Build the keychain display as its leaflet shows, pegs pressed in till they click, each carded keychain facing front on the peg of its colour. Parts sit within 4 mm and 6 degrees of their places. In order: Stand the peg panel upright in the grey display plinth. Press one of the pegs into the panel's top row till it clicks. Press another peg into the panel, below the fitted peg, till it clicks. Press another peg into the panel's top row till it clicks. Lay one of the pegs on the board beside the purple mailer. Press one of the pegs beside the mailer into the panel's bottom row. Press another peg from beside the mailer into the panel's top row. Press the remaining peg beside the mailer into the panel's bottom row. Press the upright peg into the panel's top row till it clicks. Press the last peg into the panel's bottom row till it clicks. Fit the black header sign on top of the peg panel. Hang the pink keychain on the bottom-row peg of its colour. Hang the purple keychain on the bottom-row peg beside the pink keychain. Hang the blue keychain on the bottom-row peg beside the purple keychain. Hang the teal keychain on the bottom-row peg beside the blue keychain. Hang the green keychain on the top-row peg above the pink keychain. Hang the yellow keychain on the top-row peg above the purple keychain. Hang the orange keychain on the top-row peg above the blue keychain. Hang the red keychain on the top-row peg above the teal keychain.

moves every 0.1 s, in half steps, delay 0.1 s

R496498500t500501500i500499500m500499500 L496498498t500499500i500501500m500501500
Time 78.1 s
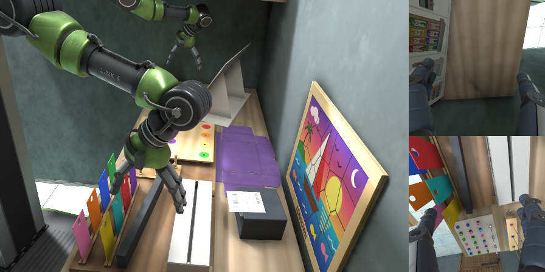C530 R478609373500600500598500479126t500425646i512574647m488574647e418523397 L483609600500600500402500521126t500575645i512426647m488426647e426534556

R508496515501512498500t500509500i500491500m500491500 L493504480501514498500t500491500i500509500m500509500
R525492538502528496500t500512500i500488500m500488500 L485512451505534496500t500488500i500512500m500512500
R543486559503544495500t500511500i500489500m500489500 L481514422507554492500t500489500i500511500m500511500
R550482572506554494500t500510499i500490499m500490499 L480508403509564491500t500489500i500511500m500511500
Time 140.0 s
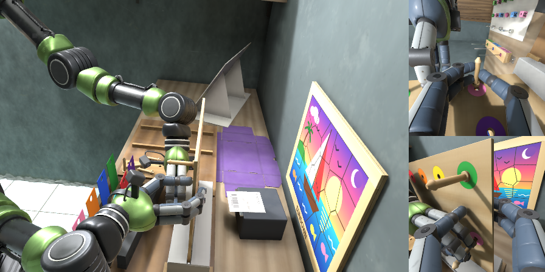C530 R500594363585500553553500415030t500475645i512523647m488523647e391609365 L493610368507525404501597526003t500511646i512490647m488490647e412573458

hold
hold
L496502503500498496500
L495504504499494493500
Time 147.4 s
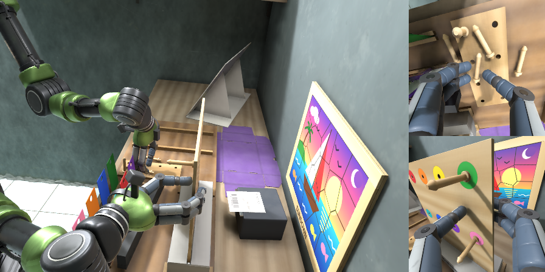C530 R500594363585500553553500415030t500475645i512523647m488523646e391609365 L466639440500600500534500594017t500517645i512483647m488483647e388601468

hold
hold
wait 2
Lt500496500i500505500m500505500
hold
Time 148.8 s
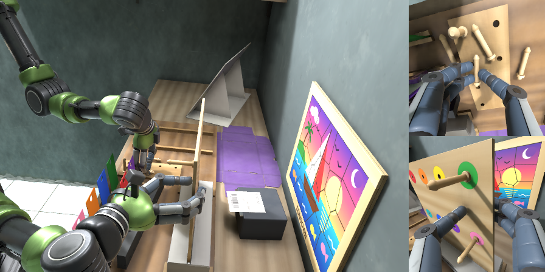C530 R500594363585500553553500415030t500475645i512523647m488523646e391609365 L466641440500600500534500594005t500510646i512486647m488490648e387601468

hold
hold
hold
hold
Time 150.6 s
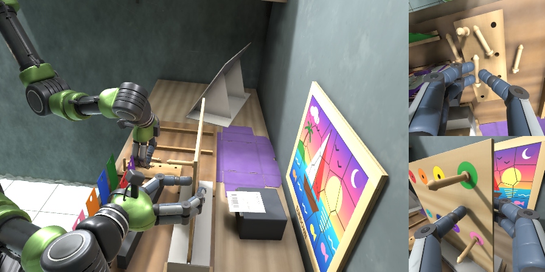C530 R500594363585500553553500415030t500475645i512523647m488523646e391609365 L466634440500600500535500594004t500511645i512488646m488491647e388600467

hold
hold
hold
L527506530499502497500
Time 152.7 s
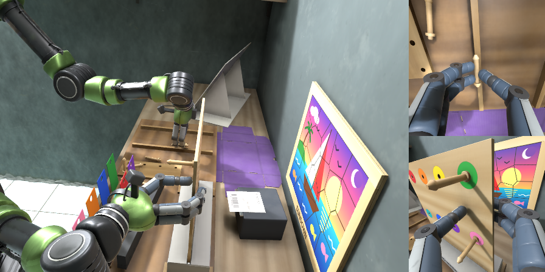C530 R500594363585500553553500415030t500475645i512523647m488523646e391609365 L489637475497600500520500598004t500511645i512488646m488491647e404592480

L497506505
L498506504
hold
hold
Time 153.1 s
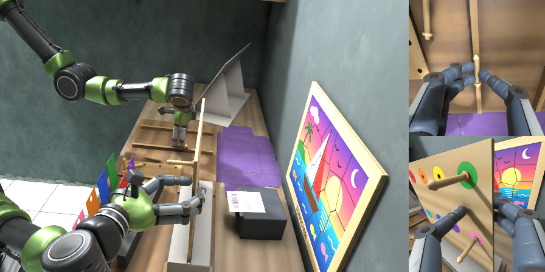C530 R500594363585500553553500415030t500475645i512523647m488523646e391609365 L489639476496600500519501598004t500511645i512488646m488491647e405592480

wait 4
L496498503
hold
hold
hold
Lt500499500m500501500
hold
Lt500501500i500499500m500499500
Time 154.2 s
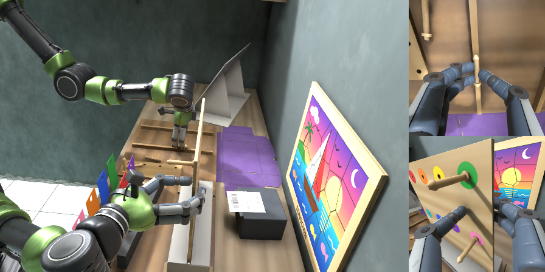C530 R500594363585500553553500415030t500475645i512523647m488523646e391609365 L489639476496600500519501598004t500511645i512488646m488491647e404592480

Lt500502500i500497500m500498500
Lt500504500i500496500m500496500
Li500498500m500495500
Lt500503500
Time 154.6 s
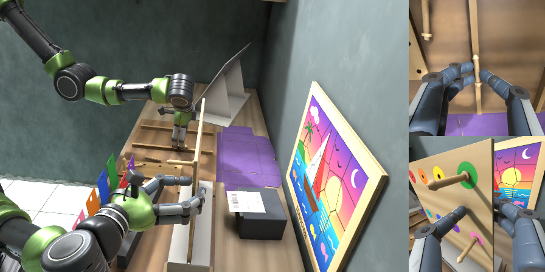C530 R500594363585500553553500415030t500475645i512523647m488523646e391609365 L489639476496600500519501598008t500513645i512486646m488489647e404592480

hold
hold
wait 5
L495500502500496496500t500501500m500499500
L495500502500492491500
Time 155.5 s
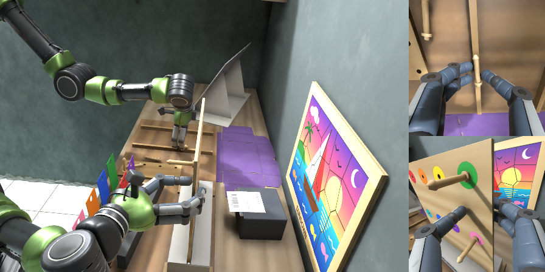C530 R500594363585500553553500415030t500475645i512523647m488523646e391609365 L489639476496600500519501598014t500516645i512485646m488485647e404592480

L495502502499488488500
L496502503499486486500
L496502503499486486500
L495502502500486484500
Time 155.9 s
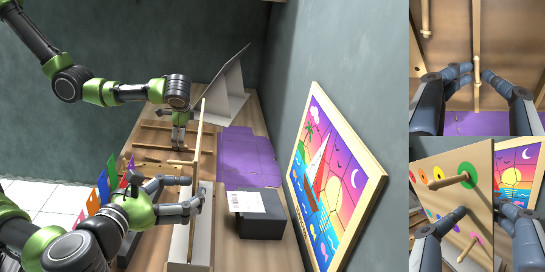C530 R500594363585500553553500415030t500475645i512523647m488523646e391609365 L489639476502600500513500599015t500517645i512485646m488485647e402594480

L496502500500486484500
L496502500500486484500
L496502500499484486500
L496502503499486486500
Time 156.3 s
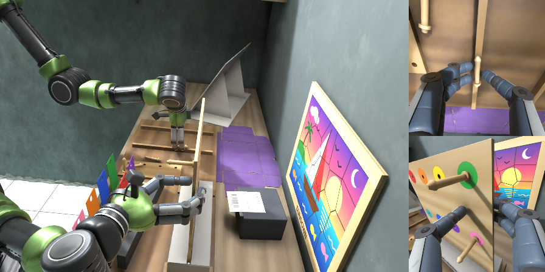C530 R500594363585500553553500415030t500475645i512523647m488523646e391609365 L489640476511599500505500600015t500517645i512485646m488485647e399597481

L496500503499490490500
hold
hold
hold
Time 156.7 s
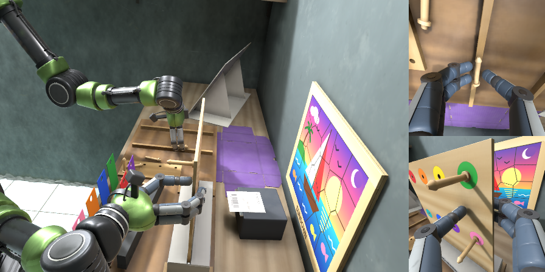C530 R500594363585500553553500415030t500475645i512523647m488523646e391609365 L489640476516599500499500600015t500517645i512485646m488485647e397598481

L499498502500498500500t500496500i500504500m500505500
L500498500501498503500t500495500
Lt500495500i500504500m500506500
Lt500495500i500505500m500506500
Lt500495500m500506500
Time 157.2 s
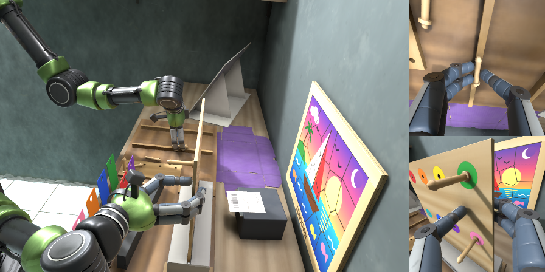C530 R500594363585500553553500415030t500475645i512523647m488523646e391609365 L489640476515599500499500600007t500513645i512488646m488489647e398598481

Lt500499500i500501500m500502499
Lt500496498i500502499m500504498
Lt500493496i500504498m500506497
L496492503
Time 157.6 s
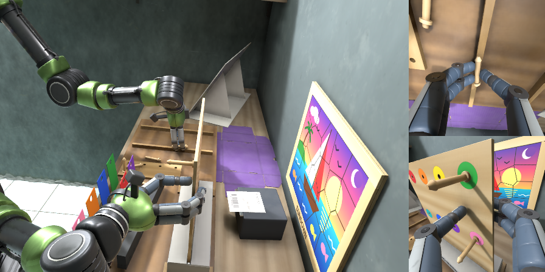C530 R500594363585500553553500415030t500475645i512523647m488523646e391609365 L489640476515599501499500600005t500512646i512489647m488490647e398598481

L498484499498500499500t500493497i500506498m500507497
L500464484491500500500
L505448462482502499500
L511440424465506497500
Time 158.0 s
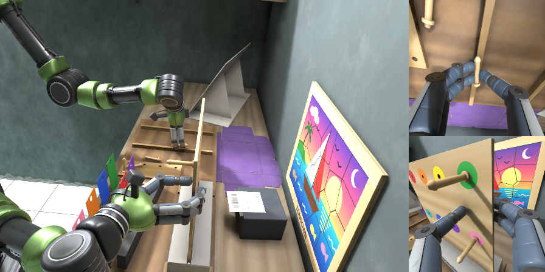C530 R500594363585500553553500415030t500475645i512523647m488523646e391609365 L489638475515599500499501600004t500511645i512489647m488491647e398597481

L516438390451508494500
L517438368441510496500
L512434359437510495500
L508428359436510497500
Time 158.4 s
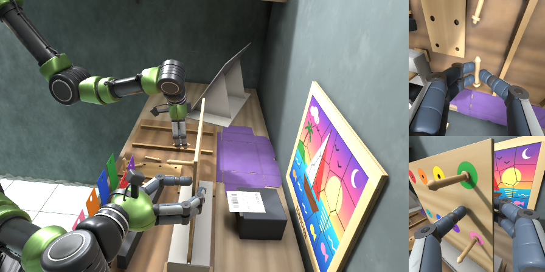C530 R500594363585500553553500415030t500475645i512523647m488523646e391609365 L491629460516596478502522597004t500511645i512489647m488491647e401595479

L502424358437508498500
L496418359438506501500
L492414364439506503500
L490410367443504505500
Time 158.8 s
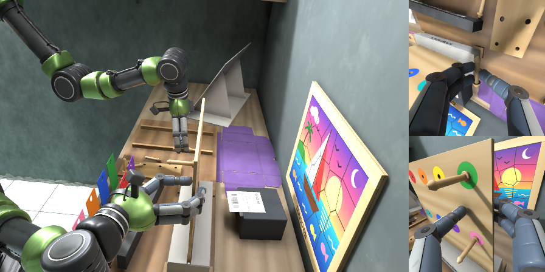C530 R500594363585500553553500415030t500475645i512523647m488523646e391609365 L492618437516583446507553584004t500511645i512489647m488491647e404591476

L486406370443504508500
L486404370443504508500
L485402372443504508500
L484402373443502508500
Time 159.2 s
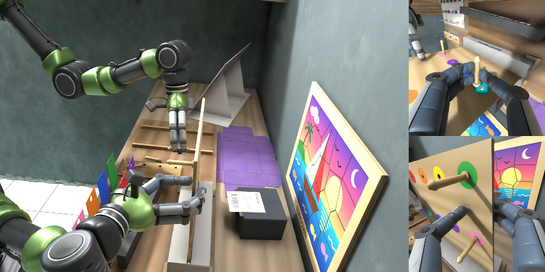C530 R500594363585500553553500415030t500475645i512523647m488523646e391609365 L491603415511563423506577564004t500511645i512489647m488491647e407587473

L486400374446502507500
L491406382449502506500
L504416395456502506500
L518444428468502505500
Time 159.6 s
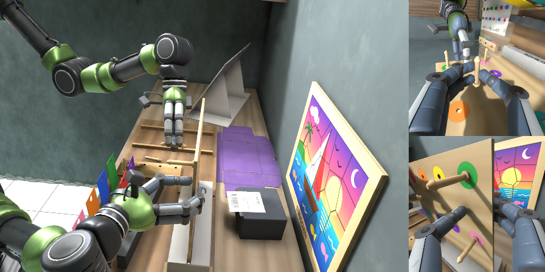C530 R500594363585500553553500415030t500475645i512523647m488523646e390609365 L489587394508539408503592539004t500511645i512489647m488491647e409583469

L530468462
L527488487
hold
hold
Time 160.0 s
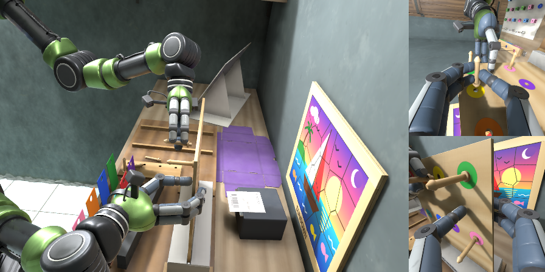C530 R500594363585500553553500415030t500475645i512523647m488523646e390609365 L492580384506526404501597526004t500511645i512489647m488491647e413577466

hold
hold
hold
L498500504499504493500
L499502506499506488500
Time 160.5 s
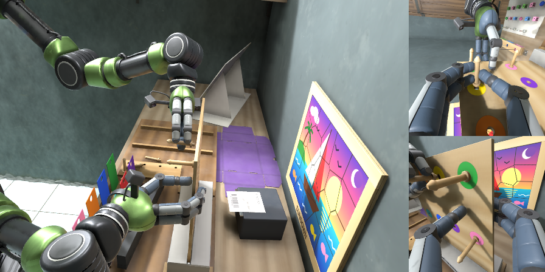C530 R500594363585500553553500415030t500475645i512523647m488523646e390609365 L493580384507526404501597526004t500511645i512489647m488491647e414576466

L502502505499506488500t500494498i500507497
L503500504
L505498503500502496500
L506498501
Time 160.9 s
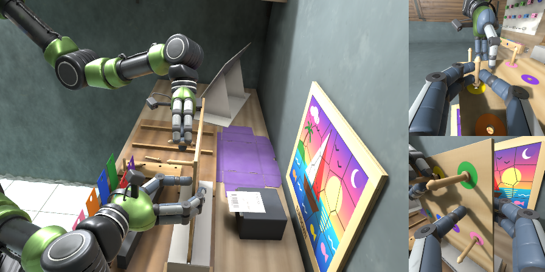C530 R500594363585500553553500415030t500475645i512523647m488523646e390609365 L494580385505525403507596525004t500511645i512490646m488491647e414576466

L506498501
L506498501
L504496502
hold
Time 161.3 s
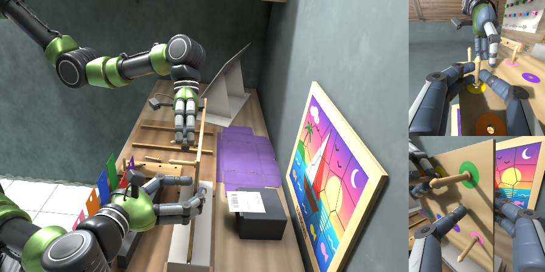C530 R500594363585500553553500415031t500475645i512524647m488523647e391609365 L495580385505525403508596525004t500511645i512490646m488491647e414575466

Ri500499500
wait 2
R495498502 L497498501500498500500t500488495i500510496m500511496
R493498501i500498500 Lt500480490i500517492m500517492
R490498501m500498500 L502498501t500476487i500520490m500520490
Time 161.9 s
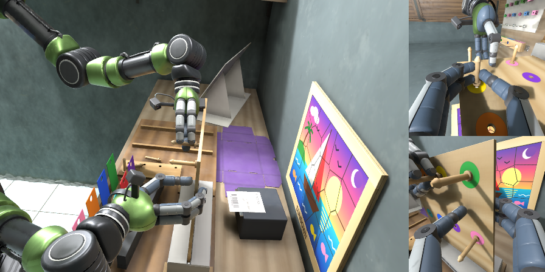C530 R500594363584500554554500416031t500475645i512524647m488524647e391609365 L496580385505525403508596526003t500511645i512490646m488491647e415575466

R486498501 L504498502500498500500
R485498503i500497499 L508496502
R483498502m500496499 L511496501
R481498501i500495498 L512496502
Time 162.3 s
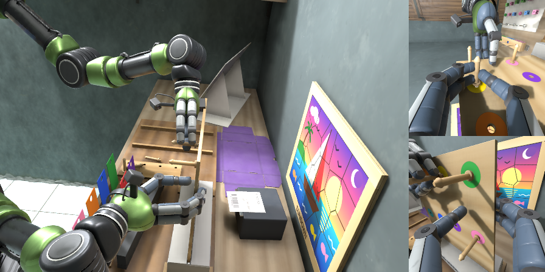C530 R499594363584500554554500416033t500475645i512525648m488525647e390609365 L496580384506525403507596526002t500510645i512490646m488492647e415574466

R481498501i500493498m500493498 L512498502
R481498501i500491497m500491497 L512498504
R482498499i500489497m500489497 L512496504500498500500
Ri500488496m500488496
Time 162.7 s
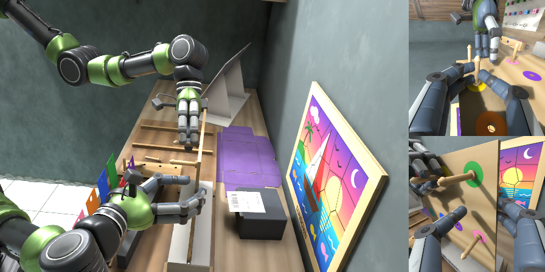C530 R499594364584501554554500416037t500475645i512529648m488529648e390609365 L497580384505525403507596526002t500510645i512490646m488492647e415573466

Ri500486496m500486496
R489498499i500485496m500485496 L504496505
R496498500i500485496m500485496 L500496504
R500498500i500484495m500485495 L495496504
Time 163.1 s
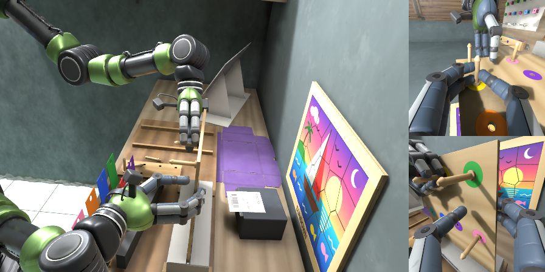C530 R499594363584500555555500416035t500475645i512528648m488528648e390609365 L497580384505526403507596526002t500510645i512490646m488492647e416573466

R504498500m500486495 L494496503t500476487i500519491
Ri500488496 L494496503
Ri500491497
Ri500494498m500494499
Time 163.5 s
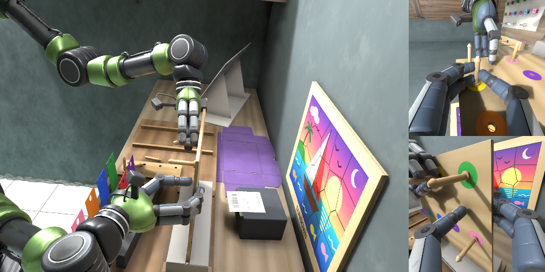C530 R500594363584500554554500416026t500475645i512518645m488518644e391609364 L497580384506526404507596526002t500510645i512490646m488492647e415574466

Ri500496499m500496500
Ri500498500m500497500
Ri500499500m500499500
Ri500500501m500499500 Lt500488494i500510496m500510495
Ri500500501m500501501 L496496503t500501500i500501500m500501500
Ri500501501m500501501 L495496504t500501500i500499500m500499500
Ri500501500m500501500 L493496508t500502500i500497500m500497500
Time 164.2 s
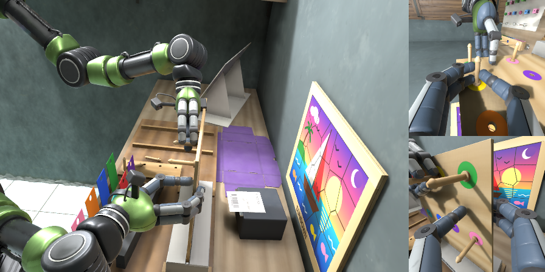C530 R500594363584500554554500416026t500475645i512519646m488519646e391609365 L497580385506526404507596526004t500512645i512490647m488491647e415574466

Ri500501500m500502500 L487496529498496504500t500502500i500496500m500496500
Ri500502500 L475494559497488510500t500505500i500494500m500492500
Ri500503500m500503500 L463502578495472522500t500505500m500494500
L451518578492454536500i500497500
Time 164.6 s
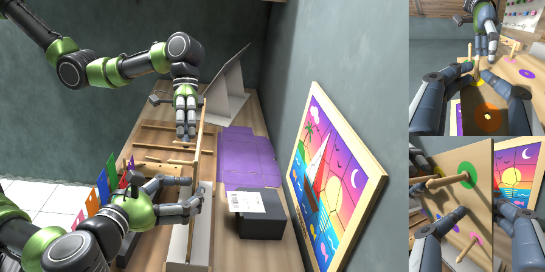C530 R500594363585500553553500415028t500475645i512521646m488521646e391609365 L495580390509525404503597525013t500516645i512485647m488485647e414577468

L445532568488438548500
L444542561487428554500
Ri500501501 L448544558487424559500
L452544556487424559500
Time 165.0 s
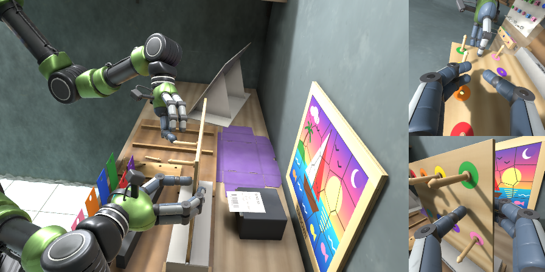C530 R500594363585500553553500415030t500475645i512523646m488523646e391609365 L488585401534525409472595516018t500518645i512483647m488483647e403592474

L456544556486424560500
L458544557487424559500
L458542557486424560500
L458542557487422559500
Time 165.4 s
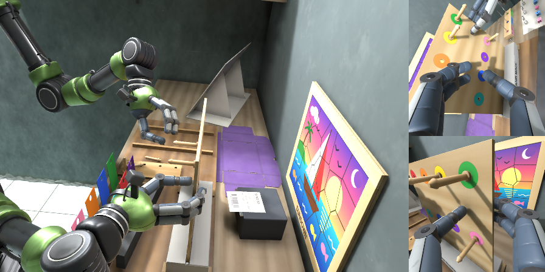C530 R500594363585500553553500415031t500475645i512523647m488523646e391609365 L482592410559535427441581491018t500518645i512483647m488483647e391602478

L461542556486422560500
L461542556487422559500
L462542557487422559500
L461542556487422559500
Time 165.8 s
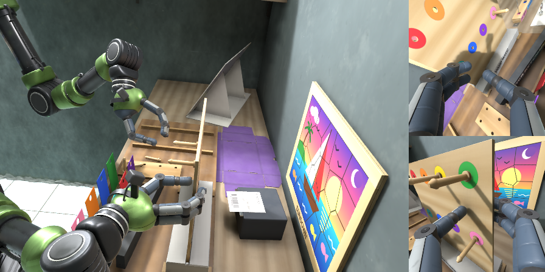C530 R500594363585500553553500415031t500475645i512523647m488523646e391609365 L476599419571552452430557457018t500518645i512483647m488483647e382607480

L461542556486422560500
L462542554486422560500
L462544554486422560500
L463544553487422559500
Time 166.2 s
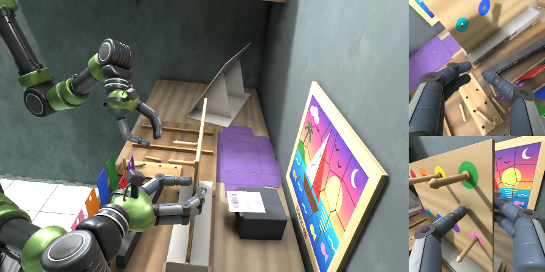C530 R500594363585500553553500415031t500475645i512523647m488523646e391609365 L470607428565572478441531426018t500518645i512483647m488483647e378609481

L462546550487422559500
L463548548487422559500
L462550545487422559500
L463552544487422559500
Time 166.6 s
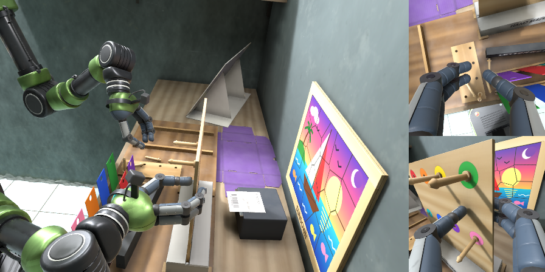C530 R500594363585500553553500415031t500475645i512523647m488523646e391609365 L464615436544589496471510405018t500518645i512483647m488483647e377610482

L462556541487422559500
L462558541487422559500
L466564534489430551500
L475570525491448538500
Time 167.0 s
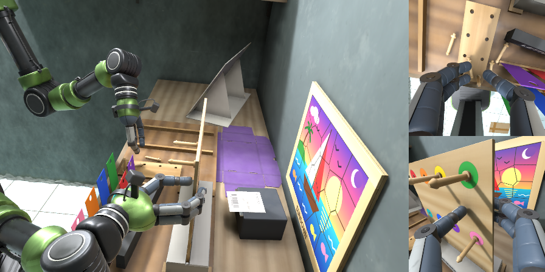C530 R500594363585500553553500415031t500475645i512523647m488523646e391609365 L458624443514599502512500401018t500518645i512483647m488483647e377610484

L483564514495468522500
L491542509
hold
hold
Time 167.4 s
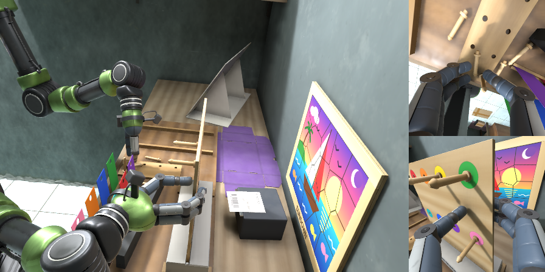C530 R500594363585500553553500415031t500475645i512523647m488523646e391609365 L455633445500600500530500405018t500518645i512483647m488483647e374612486

L497500501
L497500501500500500500
L497502501
L499520502
L498538504500502500500
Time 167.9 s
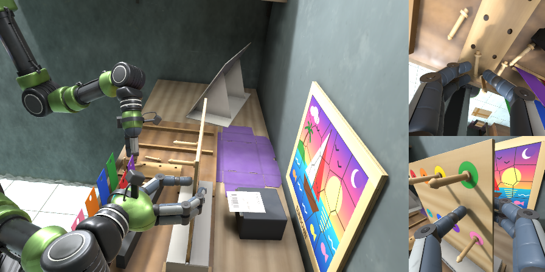C530 R500594363585500553553500415031t500475645i512523647m488523646e391609365 L455634445500600500530500405018t500518645i512483647m488483647e374612486

L498544504
L498536504
L499522502
hold
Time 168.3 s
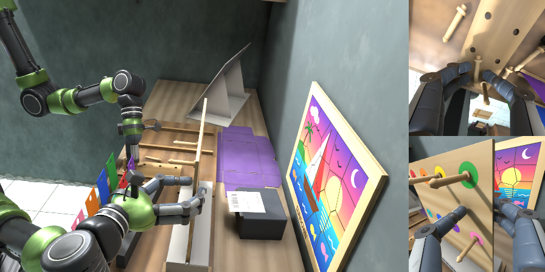C530 R500594363585500553553500415031t500475645i512523647m488523646e391609365 L455640446500600500529500404018t500518645i512483647m488483647e372612487

hold
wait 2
Lt500496500i500505500m500506500
hold
Li500505500
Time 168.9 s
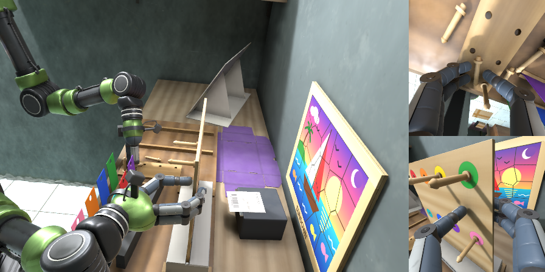C530 R500594363585500553553500415031t500475645i512523647m488523646e391609365 L455641446500600500529500404017t500518645i512484647m488483647e372613487

Lt500496501i500505500m500507500
L497500501t500496501i500505500
Lt500495500i500505500m500507499
Lt500494500i500506500m500508499
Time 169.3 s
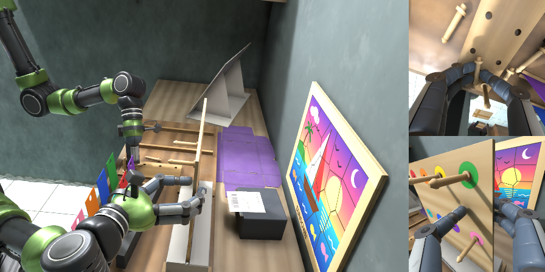C530 R500594363585500553553500415031t500475645i512523647m488523646e391609365 L455641446500600500529500404006t500513646i512490647m488488648e372612487

Lt500497499i500502499m500503499
Lt500497498
Li500502498
hold
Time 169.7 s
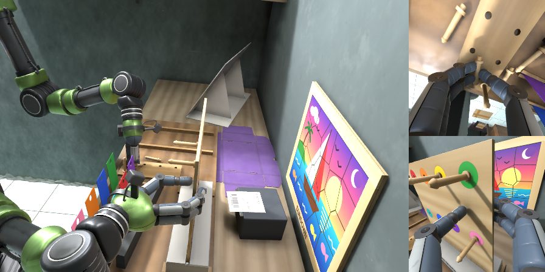C530 R500594363585500553553500415031t500475645i512523647m488523646e391609365 L455641446500600500529500404003t500511646i512491647m488491648e372613487

hold
hold
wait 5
L497496501
L497492501
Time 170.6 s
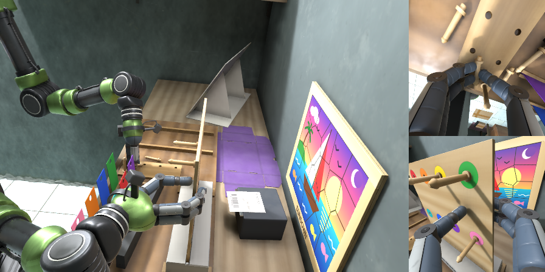C530 R500594363585500553553500415031t500475645i512523647m488523646e391609365 L455641446500600500529500404003t500511645i512491647m488491647e372613487

L499486502
L499478502
L499472502
L497466501
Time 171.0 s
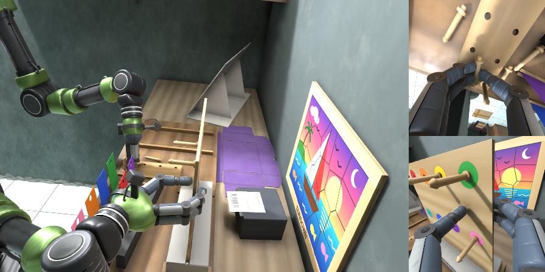C530 R500594363585500553553500415031t500475645i512523647m488523646e391609365 L455639446500600500529500404003t500511645i512491647m488491647e372612487

L497464501
L497464501
hold
L498486504
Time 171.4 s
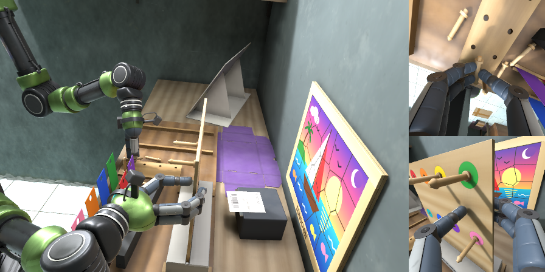C530 R500594363585500553553500415031t500475645i512523647m488523646e391609365 L455633446500600500529500404003t500511645i512491647m488491647e374612486

hold
hold
hold
Lt500499500
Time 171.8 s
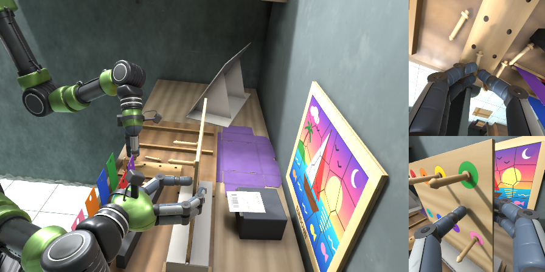C530 R500594363585500553553500415031t500475645i512523647m488523646e391609365 L455632446500600500529500404000t500509645i512493646m488492647e375612486

Lm500501499
hold
L499508502500506500500t500502500i500498500m500499500
L499520502500512500500t500506501i500494501m500494501
L501530503500516500500t500508501i500491501m500491501
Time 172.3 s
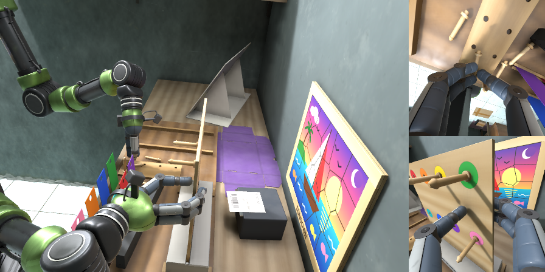C530 R500594363585500553553500415031t500475645i512523647m488523646e391609365 L455633446500600500528500404000t500510645i512492646m488493646e375612486

L501534503498518499500m500492500
L501530503498514499500t500504500i500495500
L501524503
L499516502500504500500
